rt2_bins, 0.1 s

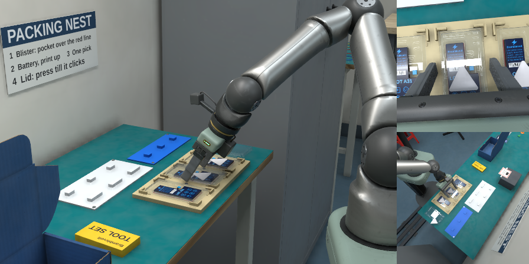R 439 -140 30, 48 -17 -86, -34 -94 0, 80. Camera 319 985 527, 9 -94 -34, -99 -10 1

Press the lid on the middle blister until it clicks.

0 129 128 130 128 128 128 70
